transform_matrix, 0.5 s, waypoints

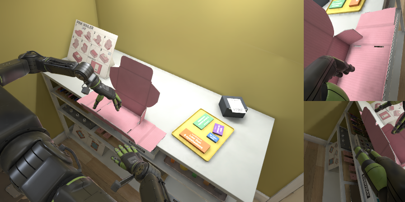R 275 -244 823, 1 16 -99, 43 89 15, 30, tips 56 104 74, 27 143 97, 5 154 102, -18 145 98, -40 123 85. L 434 25 909, -10 9 -99, -68 72 14, 96, tips 15 12 123, 21 -102 125, 4 -106 125, -13 -107 122, -28 -104 102. Base. Camera 6 -512 1565, 63 40 -67, 58 -81 7
right matrix: -0.901 0.433 0.014 0.275 0.430 0.889 0.157 -0.244 0.056 0.147 -0.988 0.823; gripper: 0.030; thumb: 0.056 0.104 0.074; index: 0.027 0.143 0.097; middle: 0.005 0.154 0.102; ring: -0.018 0.145 0.098; little: -0.040 0.123 0.085
left matrix: -0.727 -0.679 -0.104 0.434 -0.686 0.722 0.088 0.025 0.015 0.135 -0.991 0.909; gripper: 0.096; thumb: 0.015 0.012 0.123; index: 0.021 -0.102 0.125; middle: 0.004 -0.106 0.125; ring: -0.013 -0.107 0.122; little: -0.028 -0.104 0.102
base: 0.000 0.000 0.000

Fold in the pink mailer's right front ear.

right matrix: -0.901 0.433 0.014 0.275 0.430 0.889 0.157 -0.245 0.056 0.147 -0.988 0.823; middle: 0.004 0.154 0.102; little: -0.040 0.123 0.086
left matrix: -0.409 -0.906 -0.105 0.411 -0.912 0.410 0.018 0.005 0.027 0.103 -0.994 0.907; index: 0.021 -0.106 0.124; ring: -0.013 -0.106 0.122
